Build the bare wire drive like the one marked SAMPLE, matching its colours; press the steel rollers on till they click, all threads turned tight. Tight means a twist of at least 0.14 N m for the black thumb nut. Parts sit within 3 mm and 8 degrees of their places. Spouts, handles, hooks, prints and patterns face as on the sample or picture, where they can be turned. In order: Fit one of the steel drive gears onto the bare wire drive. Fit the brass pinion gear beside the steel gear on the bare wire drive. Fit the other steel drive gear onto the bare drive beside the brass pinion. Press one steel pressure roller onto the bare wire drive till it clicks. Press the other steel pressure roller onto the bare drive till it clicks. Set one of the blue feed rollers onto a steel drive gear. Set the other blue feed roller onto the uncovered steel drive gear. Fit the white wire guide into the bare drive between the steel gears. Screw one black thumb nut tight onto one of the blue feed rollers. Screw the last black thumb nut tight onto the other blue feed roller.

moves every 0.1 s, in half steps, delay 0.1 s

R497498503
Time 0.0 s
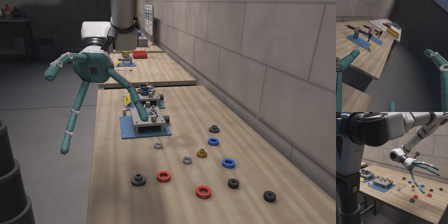C523 R465548355514534407402495483175t500404700i583548700m417548700e471460363

R497496503t500506500i495497500m505497500
R497492503t500512500i490494500m510494500e497486506
Rt500512500i490494500m510494500e497482509
Rt500511500i491495500m509495500
Rt500511500i490495500m510495500
Rt500511500i490495500m510495500
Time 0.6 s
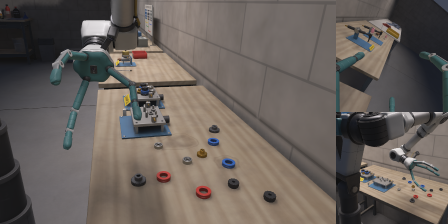C523 R465548355514534407402495483152t500418700i571541700m429541700e470458365

R497498500t500511500i491495500m509495500
Rt500511500i491494500m509494500
Rt500511500i491494500m509494500
Rt500511500i490494500m509494500
R497496503t500511500i490495500m510494500
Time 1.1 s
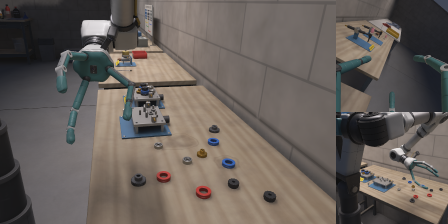C523 R465548355514534407402495483112t500438700i555531700m445531700e470458365

R496496504t500511500i490494500m510495500
Rt500511500i490494500m510495500
R494496503t500512500i490494500m510494500
Rt500512500i490494500m510494500
Rt500512500i490494500m510494500
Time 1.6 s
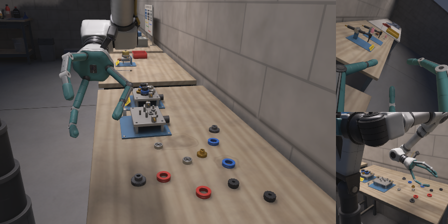C523 R465547355514534407402495483076t500457700i539522700m461523700e470458365

Rt500512500i489494500m511494500
Rt500513500i489494500m511494500
Rt500512500i489494500m511494500
Rt500506500i491495500m510494500
Rt500504500i495497500m505497500 B503502500
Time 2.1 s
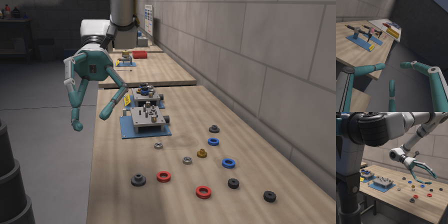C523 R465547355514534407402495483038t500477700i522513700m477513700e470457365

Rt500504499i496498499m503498499 B511510500
Rt500501500i499499500m501499500 B523520500
B533528500
Rt500499500 B540534500
B542536500
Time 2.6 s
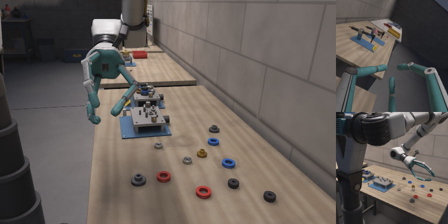C523 R475548365514534407402495483029t500479700i518510700m482510700e482458379

B541534500
B535528500
B526520500
B514510500
hold
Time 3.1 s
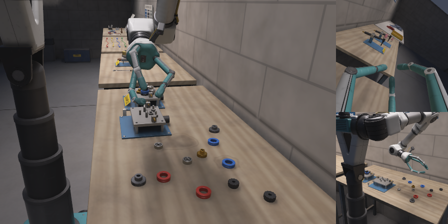C523 R490547385514533407402495483029t500479699i518510700m482510700e495458393

hold
hold
hold
hold
hold
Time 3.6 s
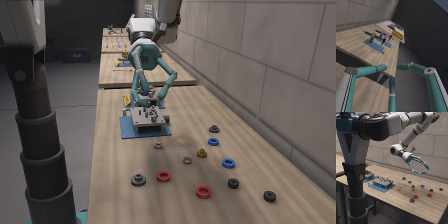C523 R491548383514534407402495483029t500479699i518510700m482510700e496457393

hold
hold
hold
hold
hold
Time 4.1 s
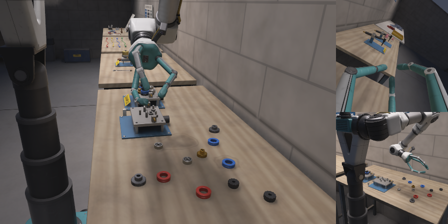C523 R491547384514534407402495483029t500479699i518510700m482510700e496457394

R496500502501500501500
R492510503504500507500
R485522508512500517500e499514469
R475538509521500525500e497526448
R469550512528500534500e493534431
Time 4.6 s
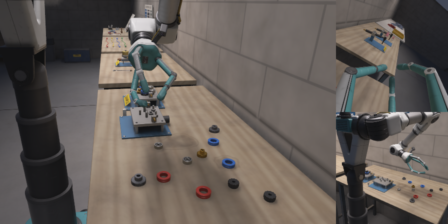C523 R489550385512538408402490483029t500479699i518510700m482510700e496459390

R462562517537498540500e488542416
R457570523544496547500e481552400
R453572530551492548500e473554391
R453570536558490549500e462560380
R458564540563488547500e450562372
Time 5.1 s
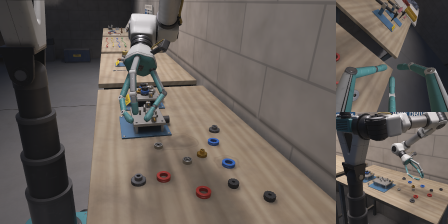C523 R481565390499563423409468474029t500479699i518510700m482510700e493469372

R462558541567484543500e437562362
R472548539568482536500e423562363
R484536535569480526500e409554360
R494524527566480517500e399548368
R505512518561478508500e391538374
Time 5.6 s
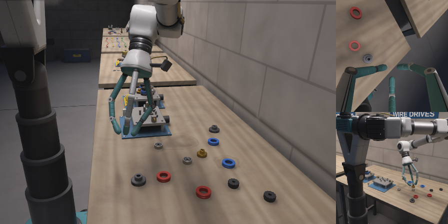C523 R474578399486589457423463448029t500479699i518510700m482510700e479481346

R514502508554478501500e388532385
R521494498548478493500e386520397
R524488489541480489500e388514409
R525484482532482486500e395506422
R526482478525484485500e406502437
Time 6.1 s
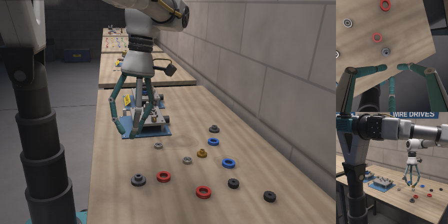C523 R478579402490599489432485428029t500479699i518510700m482510700e458486327

R523482478519486485500e418500451
R518484481514488488500
R511488485508492491500
R505492491
hold
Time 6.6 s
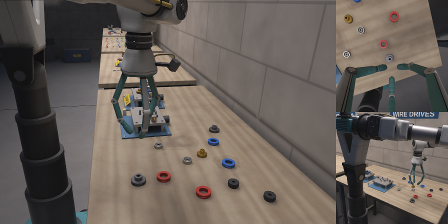C523 R482576399499600499438498422029t500479699i518510700m482510700e448485321

R500496500501498499500
hold
hold
hold
R497498503
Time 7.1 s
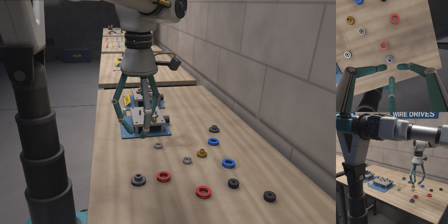C523 R483576398500600500439500421029t500479699i518510700m482510700e446485320

hold
hold
R496498504
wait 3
R497510503
R496524507500498500500
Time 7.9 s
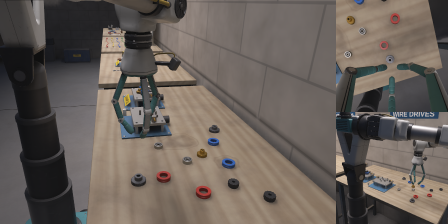C523 R483576398500600500439500421029t500479699i518510700m482510700e446485320

R493548510500494500500
R490568510499492499500
R489588512499490499500
R489598512500488500500
R489594512500490500500
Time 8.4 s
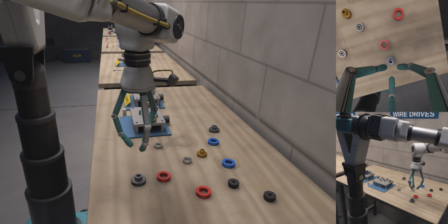C523 R482590400500600500444500417029t500479699i518510700m482510700e450490322

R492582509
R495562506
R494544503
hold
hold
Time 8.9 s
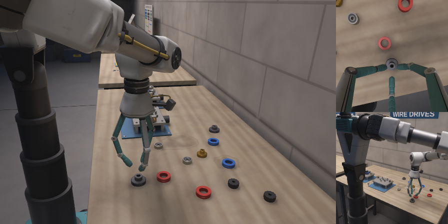C523 R481603401499600500446500416029t500479699i518510700m482510700e453495325

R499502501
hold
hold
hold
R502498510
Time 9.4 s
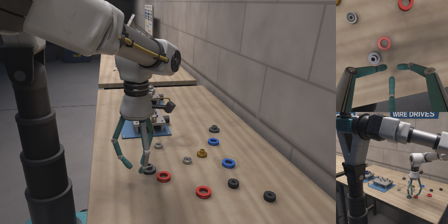C523 R481603401500600500446500416029t500479699i518510700m482510700e453495325

R506498522
R516498539e532506521
R522500553
R525500559
R523500557
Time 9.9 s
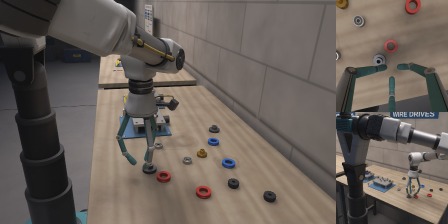C523 R484603408500600500446500416029t500479699i518510700m482510700e460497330

R519500547
R513498536
hold
hold
R499498504
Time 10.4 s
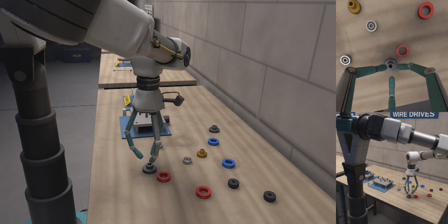C523 R487604414500600500446500416029t500479699i518510700m482510700e465499335

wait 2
R499508504
R497522506
R497538506
R499548504
R499546504
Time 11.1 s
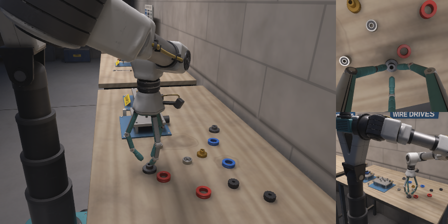C523 R487608415500600500446500416029t500479699i518510700m482510700e466502336

R497538503
hold
hold
hold
Rt500499501
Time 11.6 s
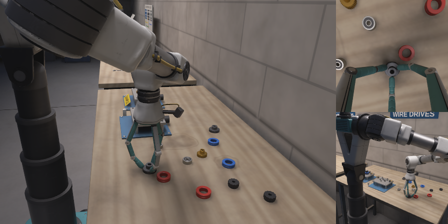C523 R488612415500600500446500416029t500480699i518511699m482510700e466504337

Ri500499501
Rt500498501
Rm500500499
R497502500
R497496500
R497494500i500498501
Rt500498501m500500501
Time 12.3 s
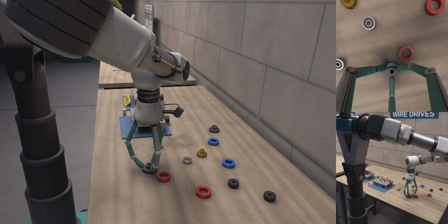C523 R488612415500600500446500416029t500479700i518510699m482510699e466504337

Ri501499501
R497496503
Ri500501500
hold
Rt500501499
R500498503
R503498503
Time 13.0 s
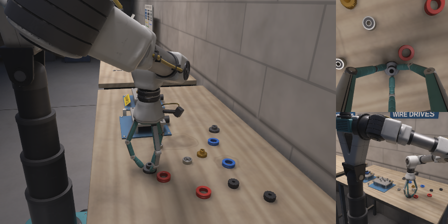C523 R487612415500600500446500416029t500479700i518510700m482510700e466503337

hold
hold
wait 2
Rt500505500i495497499m505497499
hold
Ri495497500m501500500
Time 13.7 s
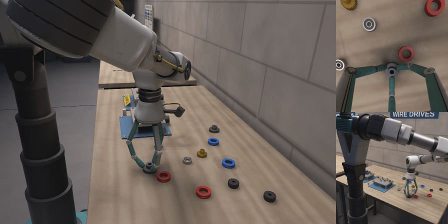C523 R488612415500600500446500416026t500481699i517509700m483509700e466503337

Rt500501500i498500500m501500500
R497498503t500504499i493497498m506497498
Rt500508497i490494495m510494496
R497490503t500505498i494496497m506497498
R499474501t500505498i494495497m506497498
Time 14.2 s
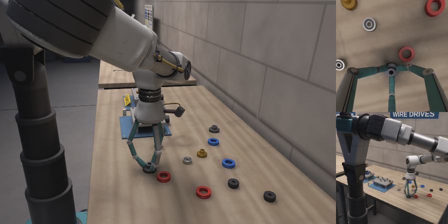C523 R488612415500600500446500416020t500483699i514509699m486508699e466503337

R498452511t500505499i495497499m507495498e501476493
R495428528500498500500t500506498i494497498
R491416557m507494497
R489418591t500507498i492496497m508493497
R486430618t500508498i491494497m510492496
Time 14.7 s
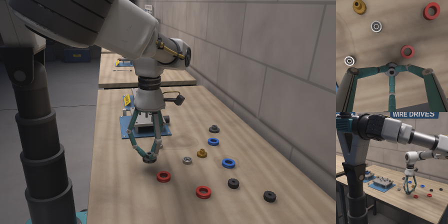C523 R488601420500600500446500416017t500485698i512508698m487508699e470500340

R484442635500498500500t500509497i490494496m511492495
R484452644e579510612
R481456646e575510622
R481458646500498500500e570506630
R481458646
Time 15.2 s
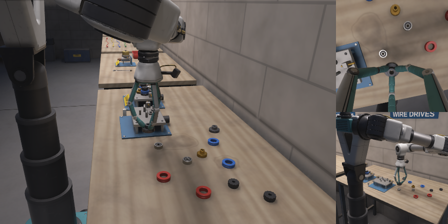C523 R485591447500600500447500415017t500485698i511508698m487507698e486502363

R481460646
R481464646
R482478636501498499500
R485496619
R488514587
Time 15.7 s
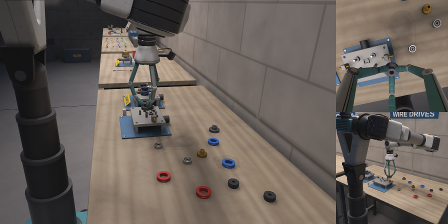C523 R482585473500600500448500415017t500485698i511508698m487507698e494503386

R491526554
R495524526
R496516510
hold
hold
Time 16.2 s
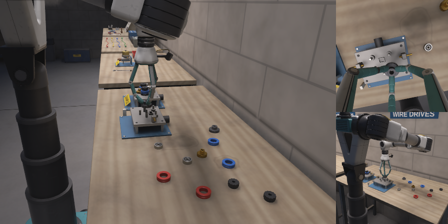C523 R481589484500600500448500414017t500485698i511508698m487507698e495507397

hold
Ri491493497m511491496
hold
R499498501
R500502500
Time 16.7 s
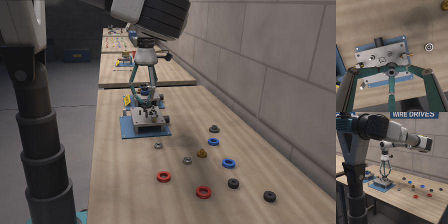C523 R481589484500600501448501414017t500485698i512507699m486507699e495507397

R500506500
R500508500
R499510501
R499512501
R499512501
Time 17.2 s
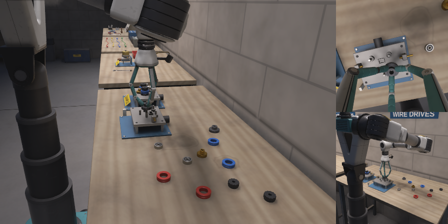C523 R481591484500600501448501414017t500485698i512507699m486507699e494508397

R499512501
R497512503
R497512503
R496512502
R497510500
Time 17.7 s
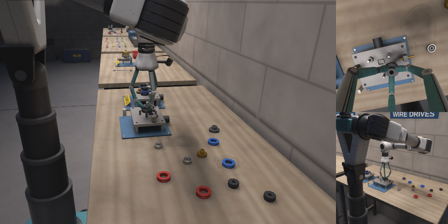C523 R481594484500600501448501414017t500485698i512507699m486507699e494509397

R497510500
R499512501
R499512501
R499512501
R499512501
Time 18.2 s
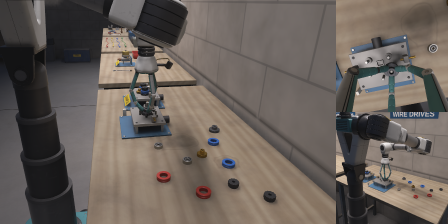C523 R481596484500600500448500414017t500485698i511507699m486507699e493510397

R499512501
R499512501
R499512501
R499510501
hold
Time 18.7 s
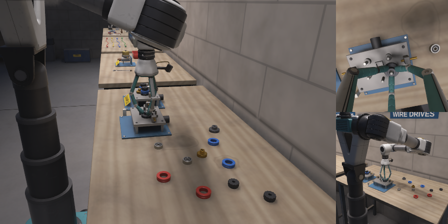C523 R481599484500600501448500414017t500485698i511507699m486507699e493512397

Rt499509498i492494497m512491495
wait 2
R499498501t500504498i496497498m506496497
R499494501t500500499i499500500m500500501
R499482501t500499500i501500500m499500500
R499468501501500499500t500499500i502501500m499501500
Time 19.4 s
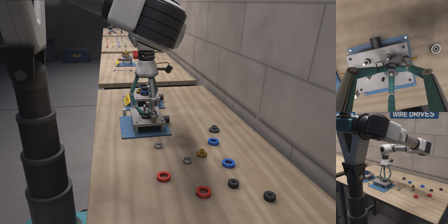C523 R481599484500600501448501414019t500483699i512508699m484508700e493512397

R497446497511500488500t500498500i502501500m499501499
R501430487523500475500t500497500i503502500m498501500
R514432467530500465500t500497500i505502500m497502500
R533444446534500458500t500497501
R554468427531500455500i503501501m499502501
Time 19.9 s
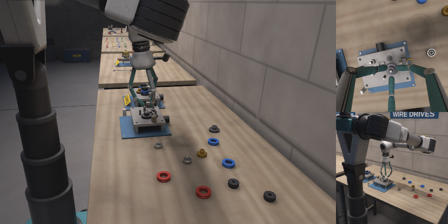C523 R485588481516598515450521416028t500480699i517510699m482509699e493506384

R571492415527502451500e458480360
R580510408520502453500m500501500
R583518408511502459500
R586522408499504472500
R590522409488504486500e469474433
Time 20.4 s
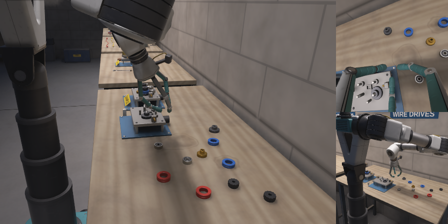C523 R503588463544586526459545421030t500478700i518511700m482511699e484503360

R597522410479504508500e484458455
R602522411473504524500
R600522416473502538500
R596528420473502546500
R584534433478502550500
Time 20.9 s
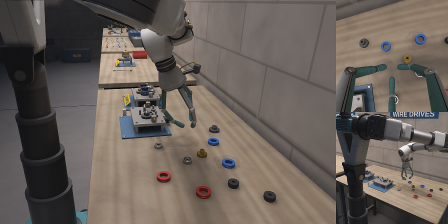C523 R521594444530595510452524416030t500478700i518511700m482511699e483496355

R568538451482500552500
R544536470488500546500
R525530485491500536500
R511518494495500523500
R503508500
